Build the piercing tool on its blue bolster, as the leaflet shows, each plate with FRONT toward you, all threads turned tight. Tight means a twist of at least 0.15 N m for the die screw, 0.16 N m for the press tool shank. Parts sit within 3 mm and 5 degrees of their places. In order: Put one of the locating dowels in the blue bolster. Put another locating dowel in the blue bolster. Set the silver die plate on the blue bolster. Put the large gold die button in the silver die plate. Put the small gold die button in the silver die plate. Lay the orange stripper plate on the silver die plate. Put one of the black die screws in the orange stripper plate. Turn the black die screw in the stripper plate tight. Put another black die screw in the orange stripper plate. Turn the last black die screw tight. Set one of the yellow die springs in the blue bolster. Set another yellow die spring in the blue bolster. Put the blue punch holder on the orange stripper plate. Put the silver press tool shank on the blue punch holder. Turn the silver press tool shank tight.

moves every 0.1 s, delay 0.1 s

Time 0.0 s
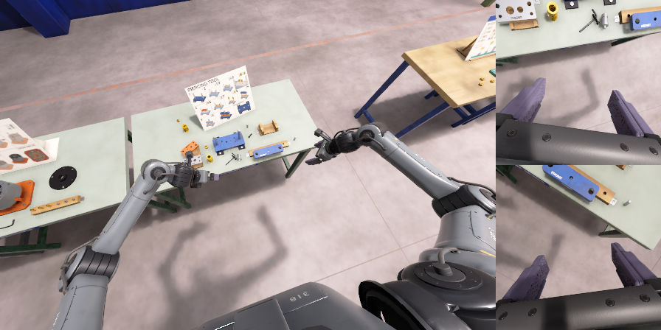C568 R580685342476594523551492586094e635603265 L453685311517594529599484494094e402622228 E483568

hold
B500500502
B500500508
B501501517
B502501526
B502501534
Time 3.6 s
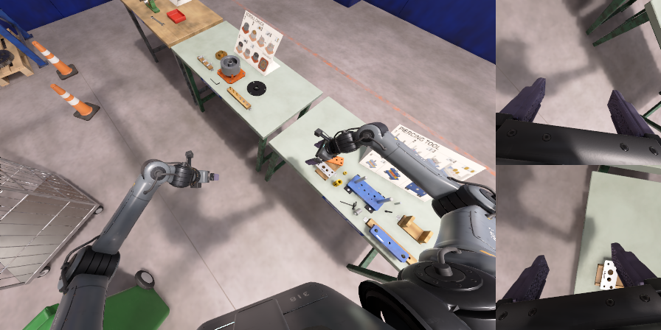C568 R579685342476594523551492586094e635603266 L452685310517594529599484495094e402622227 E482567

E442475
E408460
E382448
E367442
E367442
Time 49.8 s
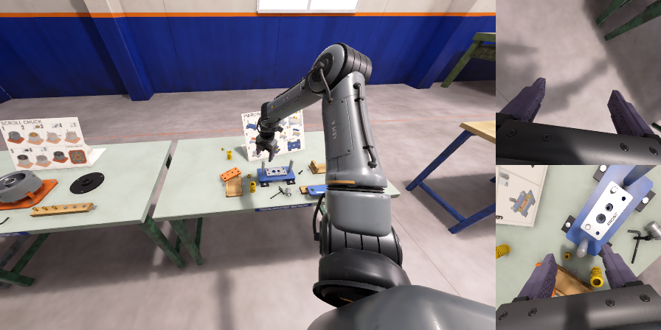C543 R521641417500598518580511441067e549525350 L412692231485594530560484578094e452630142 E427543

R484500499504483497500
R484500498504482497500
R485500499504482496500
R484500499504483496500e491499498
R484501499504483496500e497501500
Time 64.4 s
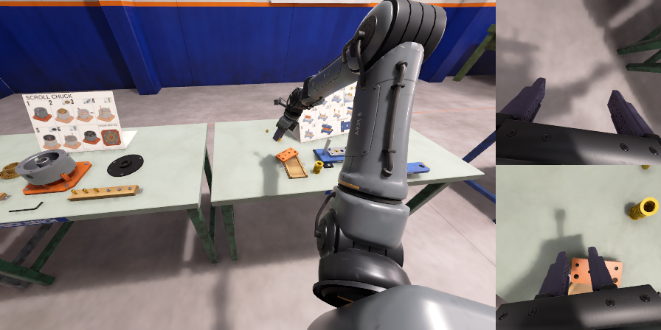C543 R535612419473594521561500579031e558509334 L412694231485594530560484578094e453630142 E427543

R500520500e500520500 L500519500e500520500
R500518500e500519499 L500518500e499519500
R500514500e500518497 L500514500e498518500
R500508500e500511497 L500508500e499512500
hold
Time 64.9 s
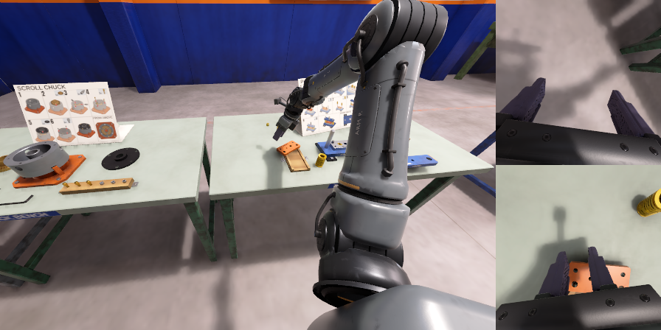C543 R535611419473594521561500579031e558509334 L412693231485594530560484578094e452630142 E427543

hold
hold
hold
hold
R498500519503507501500
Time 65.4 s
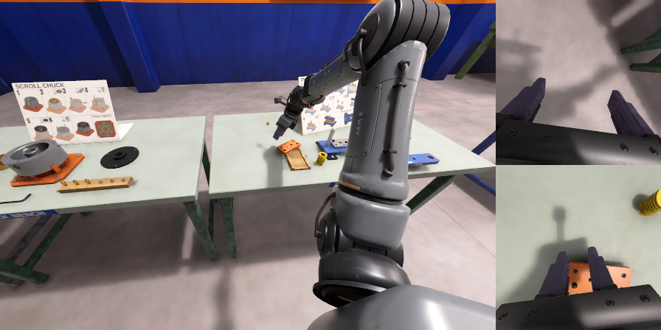C543 R535611419473594521561500579031e558508333 L412693231485594530560484578094e452630142 E427543

R497500538506515501500
R497499544507517502500
R496498544507517502500
R497499544508518503500
R497500545508518503500
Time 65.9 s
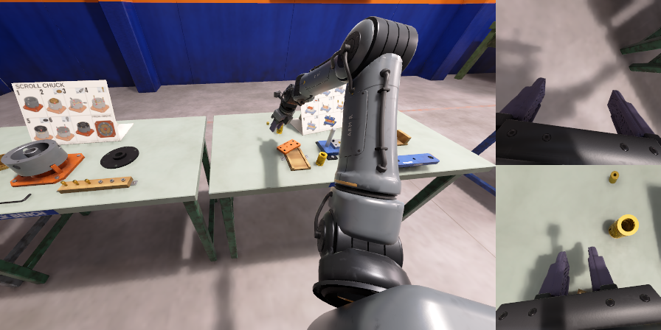C543 R533610442478589540582495556031e557516342 L412693231485594530560484578094e452630142 E427543

R497499545508517504500
R497499544509516504508
R497500543509516504500
R496503542509516505500
R497510538509516506500
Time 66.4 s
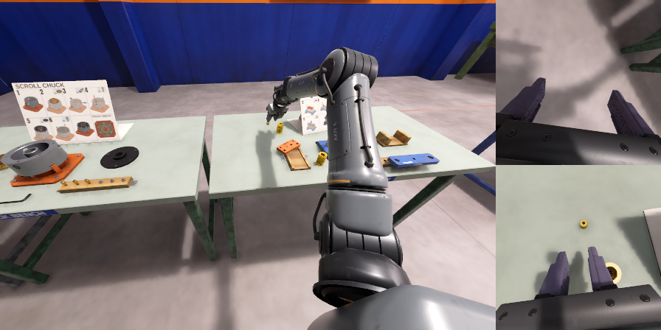C543 R531610464486581556595496531031e553527350 L412693231485594530560484578094e452630142 E427543

R498516532509514505500
R500512519506509503500
R500506508503504502500
hold
hold
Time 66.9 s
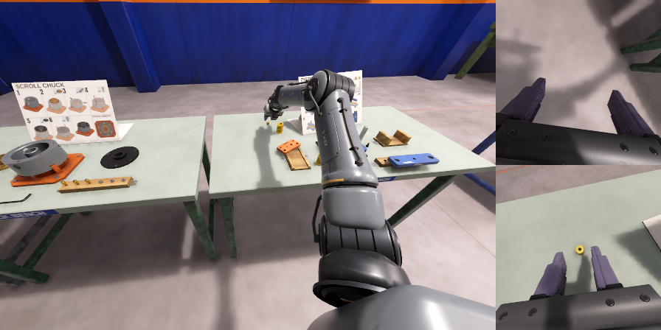C543 R530616475491574566599500513039e550538357 L412693231485594530560484578094e452630142 E427543

hold
hold
R499512510
R498523519
R499523518
R499515513
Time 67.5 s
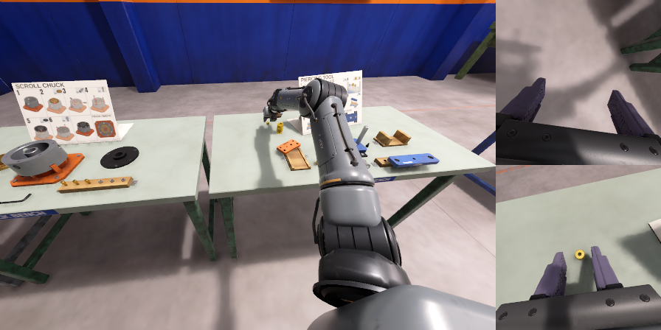C543 R530621479491575566599500514039e548546360 L412693231485594530560484578094e452630142 E427543

R500508507
R500503502
hold
R500500500500500500461
hold
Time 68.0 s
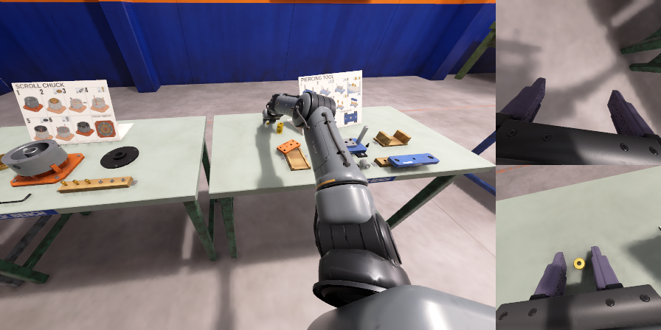C543 R529625483491574566599500514039e546553362 L412693231485594530560484578094e452630142 E427543

hold
hold
hold
hold
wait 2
R504485497500501500500
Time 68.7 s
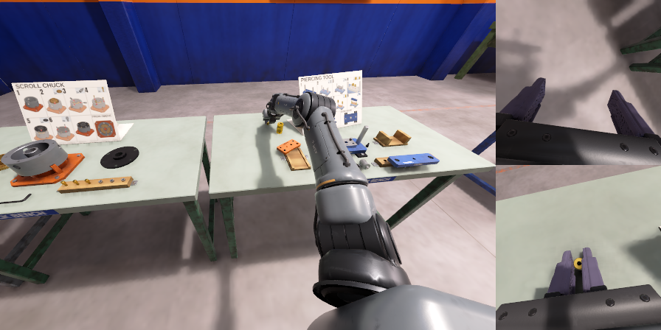C543 R530625483491574566599500514016e546553362 L412693231485594530560484578094e452630142 E427543

R510471492
R519464487500502500500e513462486
R529466481500503499500
R533466478499503500500
R534467477499503500500
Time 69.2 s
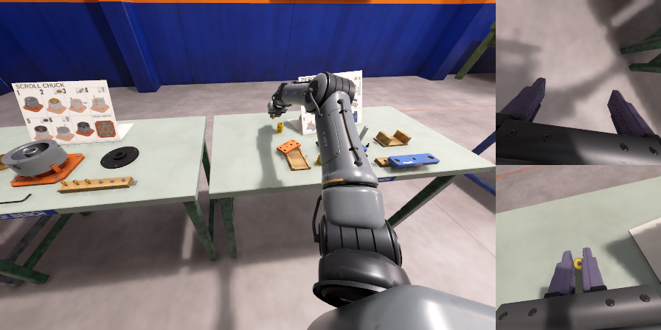C543 R538610477493574567599500510016e552537356 L412693231485594530560484578094e452630142 E427543

R534467477499503500500
R533468477499503500500
R536474475499503499500
R539482473500504499500
R541490471500504500500e518480475
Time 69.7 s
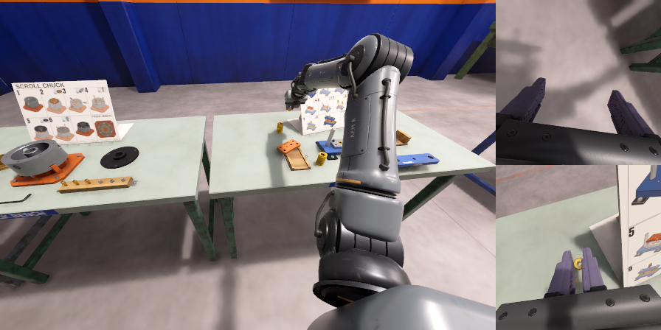C543 R557593464497575567600500505016e564520343 L412693231485594530560484578094e452630142 E427543

R542496471499503500500e518484476
R542500471499503500500e519487477
R540500472500503500500e518489478
R532501478500502500500e514492483
R523501485
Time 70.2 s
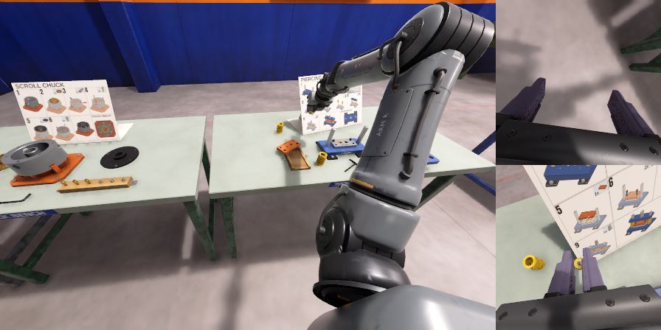C543 R582591447501574567600500498016e576510328 L412692231485594530560484578094e452630142 E427543

R518501488500501500500e520501488
R517501489500502500500e543513484
R519502488500502500500e558526481
R522506484500502500500e560536481
R524510483500502500500e558545482
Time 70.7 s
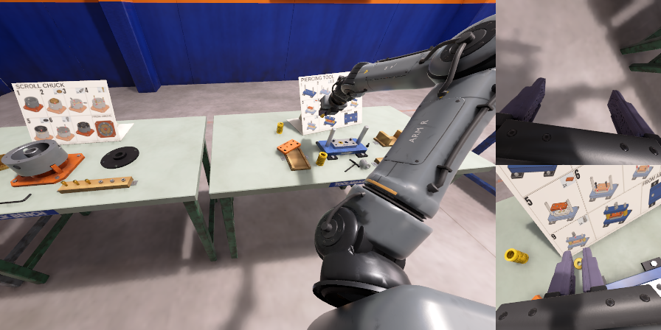C543 R592591441503574567600500495016e593515322 L412693231485594530560484578094e452630142 E427543

R524512483500502499500e553555485
R524515483499502500500e546562487
R524516483499502500500e537567490
R524516484500503500500e529572491
R524517484500503500500e520577493
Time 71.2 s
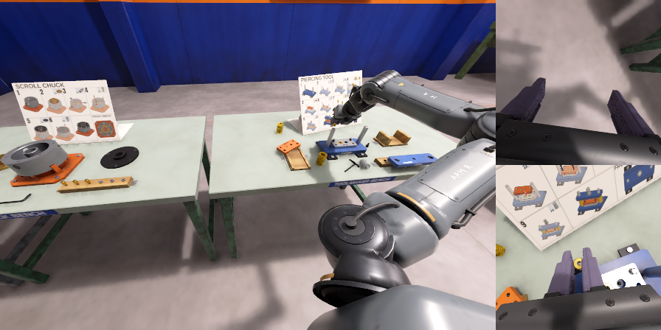C543 R605598431505574567600500492016e621547313 L412693231485594530560484578094e452630142 E427543

R524517483e510578497 Le500500499
R524518483500502500500e500575501
R521520486500503500500e493565503
R517521490e489554504
R510514494e491533503
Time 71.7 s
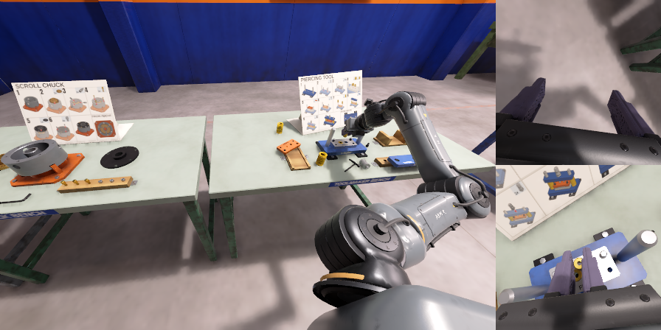C543 R618608422507574567599500488016e625588312 L412693231485594530560484578094e452630142 E427543

R504506498e495513503
R502501500e498503502
R501500501500501500500
hold
hold
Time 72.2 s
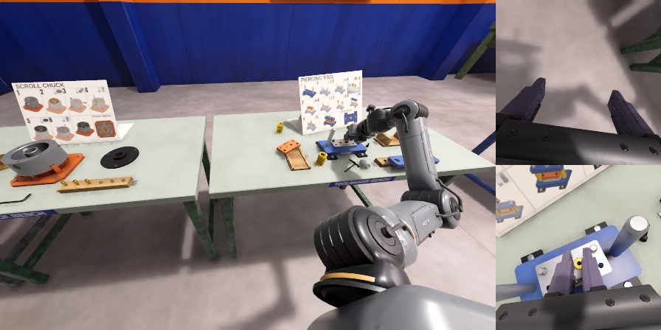C543 R621612421508574566599500487016e622597313 L412693231485594530560484578094e452630142 E427543

R499502500
R499505500e498506501
R500506500e497509501
R500505500e497507501
hold
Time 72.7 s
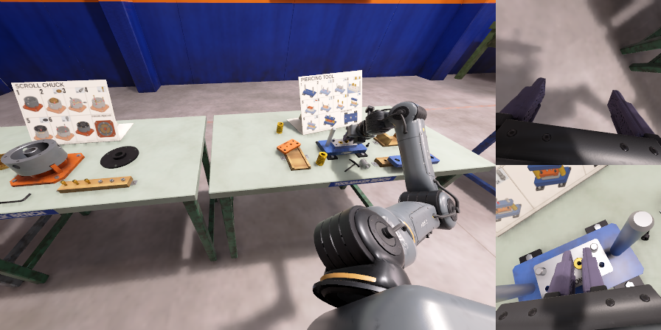C543 R621614421509574566599500487016e622599313 L412692231485594530560484578094e452630142 E427543

R500501500
hold
hold
R500500500500500500510
hold
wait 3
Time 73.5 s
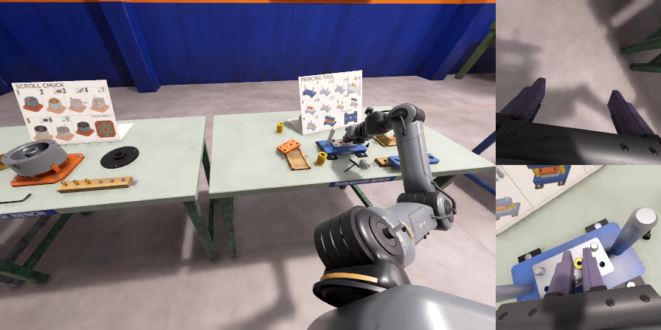C543 R621615421509574566599500487016e621600313 L412693231485594530560484578094e452630142 E427543

hold
R500497500
R499485500e505483501
R498472500499501501500e510464501
R492465500496503503500e511444502
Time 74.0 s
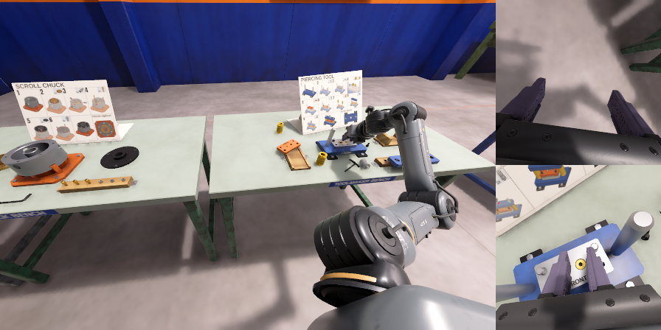C543 R620612421509574566599500487026e622597313 L412693231485594530560484578094e452630142 E427543

R486462499493506506540e507429505
R478464499491508508540e498423508
R470468498490510509540e488425512
R460476498489510508540e480435516
R453488498489510508540e475448520
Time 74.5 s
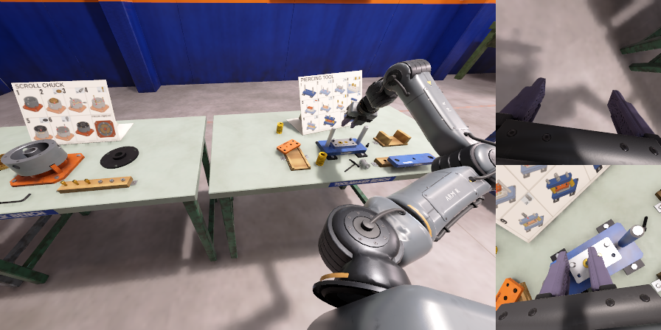C543 R611593420507583555596509474037e623560316 L412693231485594530560484578094e452630142 E427543

R449498498489511508529e473459520
R447501497489511507500e470465522
R447501497489511506500e467470523
R448501498489511506500e464473523
R449503498489512506500e461475522 L500500500
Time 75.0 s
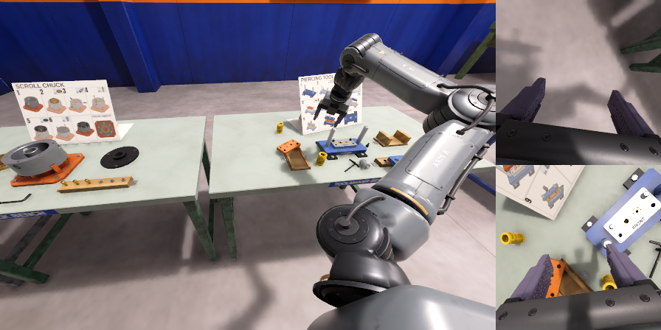C543 R583590418505594535587513452080e607537328 L412693231485594530560484578094e452630142 E427543

R450506497489512505500e459477520
R455516497489512505500e461483519
R463529498488512504500e464491519
R472539497489512504500e470498518
R478543497490511503500e475503517
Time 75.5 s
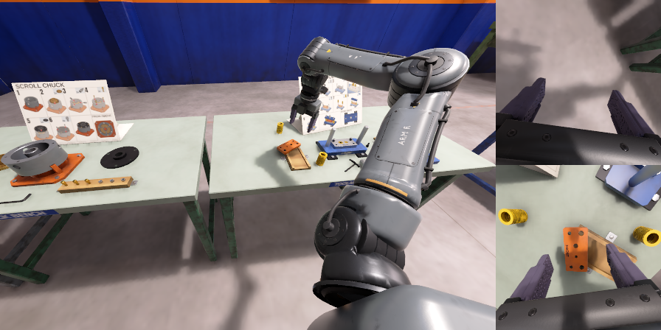C543 R557598417502599513572507431080e585526339 L412693231485594530560484578094e452630142 E427543

R486533498492508502500e483505513
R494516499496504501500e493504507
R498505500499501501500e500502501
hold
hold
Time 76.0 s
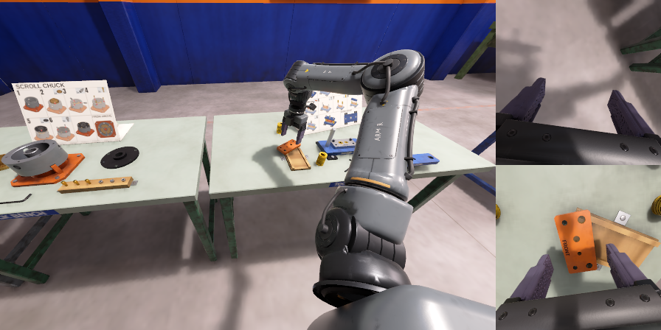C543 R550612416499600501562501422080e577528345 L412693231485594530560484578094e452630142 E427543

hold
R500502500
R500515501
R500529501
R500528500
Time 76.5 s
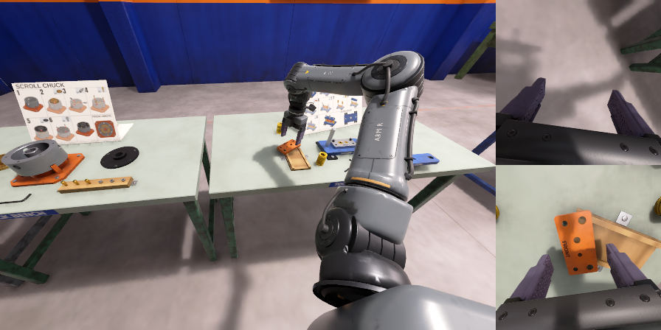C543 R550614416499600500562501422080e578529346 L412693231485594530560484578094e452630142 E427543

R500520500
R500510501
R500504500
R500500500
R500500500500500500460
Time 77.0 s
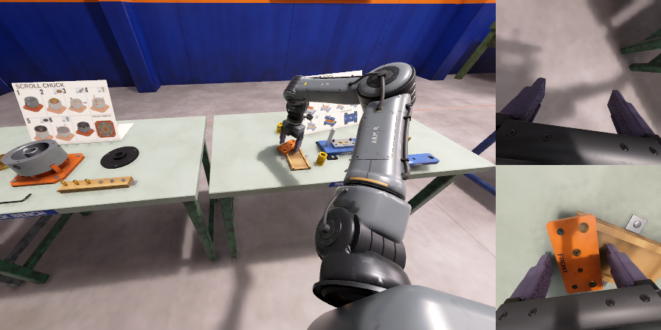C543 R550624416499600501562501422080e579534348 L412693231485594530560484578094e452630142 E427543

R500499500500500500460
R500499500500500500460
hold
R500500500500500500460
R500500500500500500460
R500500500500500500490
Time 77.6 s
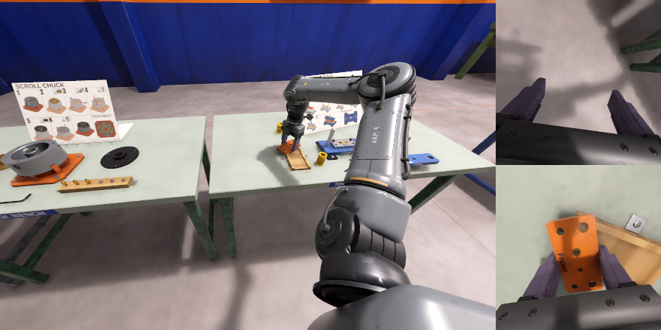C543 R550624416499600501562501422058e579534348 L412693231485594530560484578094e452630142 E427543

R500500500500500500490
R500500500500500500490
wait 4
R500483500
R500464500
R500450502
R500444502e481469485
R501442501500499500500e476467484
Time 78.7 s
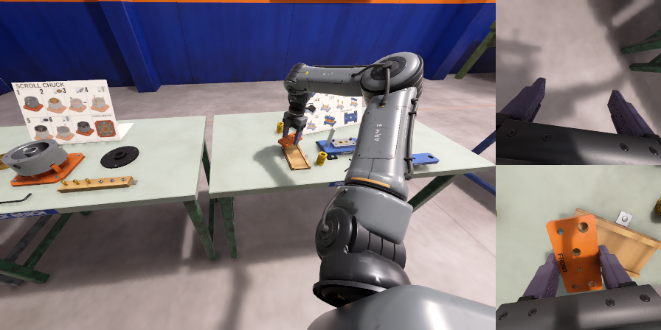C543 R550608416499600500562501422058e574524343 L412693231485594530560484578094e452630142 E427543

R502446501500497500500e476473486
R508460501500491500500e481480489
R514473501500484499500e487487490
R517484501500482499500e495494494
R517491501500482500500e499496495
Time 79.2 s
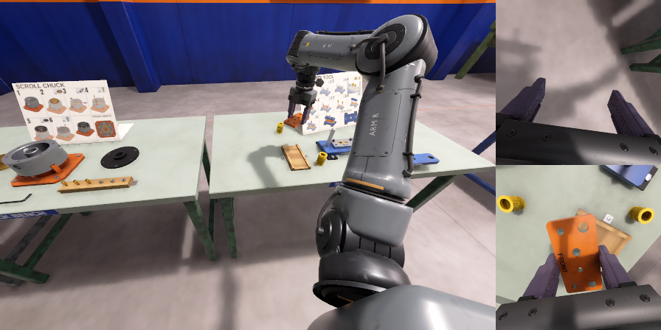C543 R554587416499600500573501431058e566515338 L412693231485594530560484578094e452630142 E427543

R517495501500482500500
R517497501500482500500
R516498501501482500500
R516499501501481499500
R517499500500482499500
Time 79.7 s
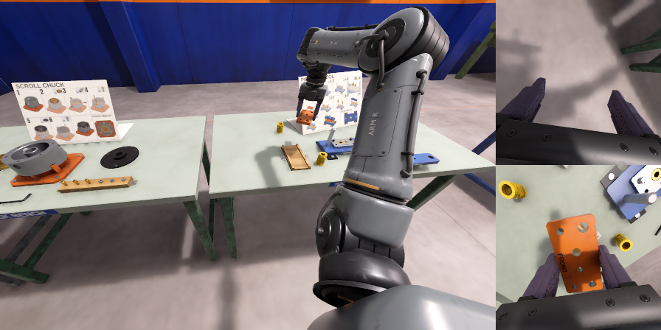C543 R563585416499600501592501461058e566513336 L412693231485594530560484578094e452630142 E427543

R517498501500482500500
R516497501500482500500
R516498501500482500500
R516498501500482500500
R517498501501482500500
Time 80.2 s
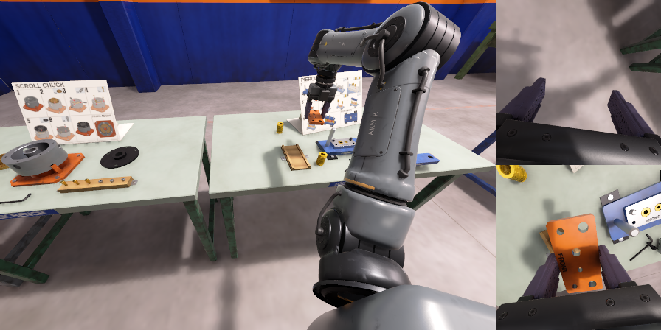C543 R572585416499600500600501496058e567511335 L412693231485594530560484578094e452630142 E427543

R517498501501482500500
R516499501500481500500
R516498501500481499500
R517498501500482499500
R517498501500482500500
